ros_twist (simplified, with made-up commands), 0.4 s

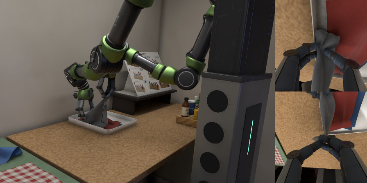R 464 68 985, -2 14 -99, 12 -98 -14, 0, tips 0 -3 141, 12 3 143, -12 6 145. L 589 82 852, -28 13 -95, 9 -98 -16, 11, tips 0 15 146, 12 -13 147, -12 -14 147. Base. Camera -419 752 1226, 69 -70 -19, -71 -71 6

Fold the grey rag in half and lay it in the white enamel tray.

right_twist: {linear: {x: 0.000, y: 0.000, z: 0.000}, angular: {x: 0.00, y: 0.00, z: 0.00}}
right_gripper: {position: 0.001}
right_thumb: {thumb_x: 0.000, thumb_y: 0.000, thumb_z: 0.000}
right_index: {index_x: 0.000, index_y: 0.000, index_z: 0.000}
right_middle: {middle_x: 0.000, middle_y: 0.000, middle_z: 0.000}
left_twist: {linear: {x: 0.000, y: 0.000, z: 0.000}, angular: {x: 0.00, y: 0.00, z: 0.00}}
left_gripper: {position: 0.000}
left_thumb: {thumb_x: 0.000, thumb_y: -0.031, thumb_z: -0.011}
left_index: {index_x: 0.000, index_y: 0.024, index_z: -0.006}
left_middle: {middle_x: 0.000, middle_y: 0.025, middle_z: -0.007}
cmd_vel: {linear: {x: 0.000, y: 0.000}, angular: {z: 0.000}}
